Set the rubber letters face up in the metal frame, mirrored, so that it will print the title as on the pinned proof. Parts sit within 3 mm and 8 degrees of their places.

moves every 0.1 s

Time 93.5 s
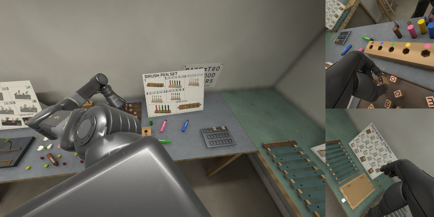C548 R650547208500600500583500555096t515488623i521606624m504606625r487607622l472604602e582511135 L433642366499600500415499553005t515468624i516440625m507456569r491460561l479460555e403584309 E557548

L574494507500473499500e512529492
L575498505500472499500i506531484m500500497r500499497l500500498e515533492
L574499503500472499500
L574500500500472499500m500500497l500499498
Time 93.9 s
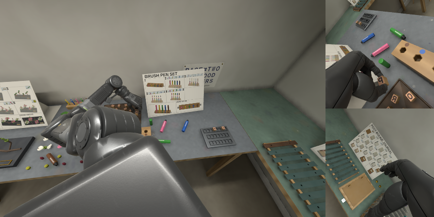C548 R650547208500600500583500555096t515488623i521606624m504606625r487607622l472604602e582511134 L461641367500600500402500520005t515468624i516440625m507456566r491459558l479460552e407594306 E557548

L575499498501472499500m500500497r499499499
L576500496501472500500
L575499495501473500500
L574500495501473499500t505468486m500499499r500499499l500499499
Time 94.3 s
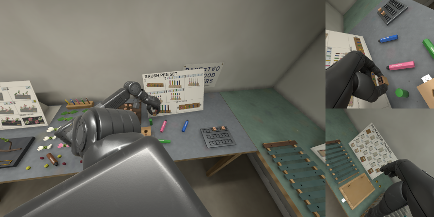C548 R650548208500600500583500555096t515488623i521606624m504606625r487607622l472604602e581511135 L489641366499600500401499484005t515468624i516440625m507456563r490459557l479459551e412601309 E557548

L574500494501473499500e531525515
L575500492501472499500e541530517
L574499492501473499500e552534517
L575499491501472499500e563537514
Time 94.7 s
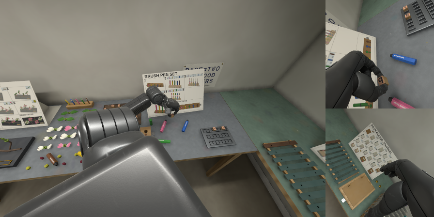C548 R650548208500600500583500555096t515488623i521606624m504606625r487607622l472604602e581511134 L516642363499600500414499450006t515468624i516440625m507455562r490458556l478458551e427611315 E557548

L574499491501473500500e574537509
L574499490501472500500
L572499491500473500500
L573499490500473499500
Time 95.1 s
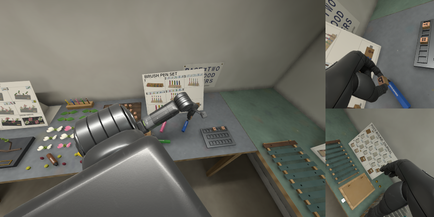C548 R650548208500600500583500555096t515488623i521606624m504606625r487607622l472604602e581511134 L544642359499600499438499422006t515468624i516440625m507455562r490458556l478458551e457624318 E557548

L572499490501473500500
L572499489501473500500
L572500489501473500500e582488496
L572501489501473500500e576476505
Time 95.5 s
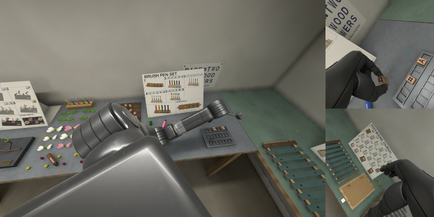C548 R650548208500600500583500555096t515488623i521606624m504606625r487607622l472604602e581511135 L572642355499600500469499405006t515468624i516440625m507455562r490458556l478458551e490625314 E557548

L568504492501473500500e574470500
L562510492500475500500e571469486
L554518492500477499500e563469479
L539523493500481499500e546472485
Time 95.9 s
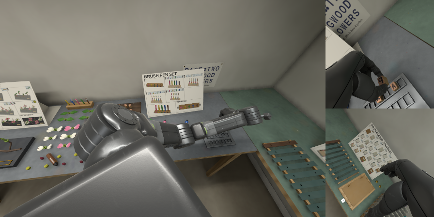C548 R650548208500600500583500555096t515488623i521606624m504606625r487607622l472604602e580511134 L596646352499600500502500400006t515468624i516440625m507455562r490458556l478458551e518613311 E557548

L521525496500486499500e528479494
L506519500500492499500e512490499
L500510500e505496500
Le501500501
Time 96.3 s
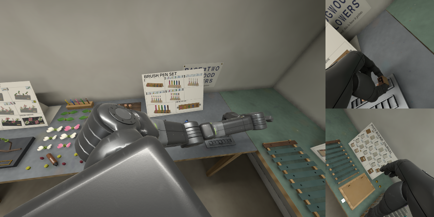C548 R649548208500600500583500555096t515488623i521606624m504606625r487607622l472604602e580511134 L600653351499600500512500401006t515468624i516440625m507455562r490458556l478458551e525607310 E557548

L498499500500500500500
hold
L499499500
L499501500
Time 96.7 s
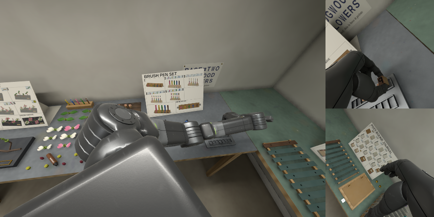C548 R650548208500600500583500555096t515488623i521606624m504606625r487607622l472604602e580511135 L600652351499600500512500401006t515468624i516440625m507455562r490458556l478458551e525607310 E557548

L499502500501499499500
L498505500e500500502
L498508500501499500500e500499503
L498508501e500498504
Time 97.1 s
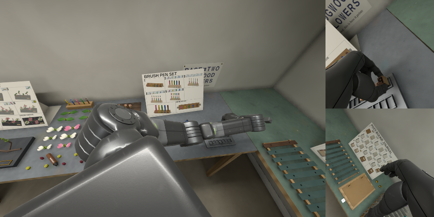C548 R650548208500600500583500555096t515488623i521606624m504606625r487607622l472604602e580511135 L600655351499600502513502401006t515468624i516440625m507455562r490458556l478458551e525607310 E557548

L499505500
hold
hold
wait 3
L497499500
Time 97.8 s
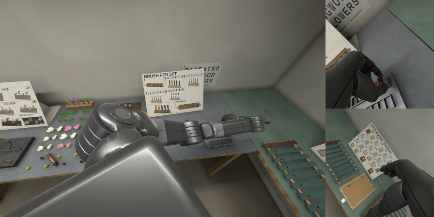C548 R650548208500600500583500555096t515488623i521606624m504606625r487607622l472604602e580511135 L600656351499600502513502401006t515468624i516440625m507455562r490458556l478458551e525607311 E557548

hold
hold
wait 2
L499500501
L499501502
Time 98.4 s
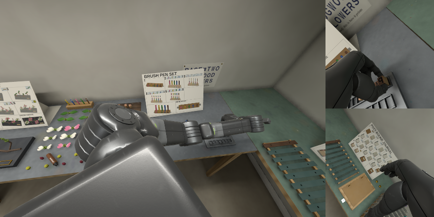C548 R650548208500600500583500555096t515488623i521606624m504606625r487607622l472604602e580511135 L599656351499600502513502401006t515468624i516440625m507455562r490458556l478458551e524607311 E557548

L499503501
L499505500
L498506500
L498506500
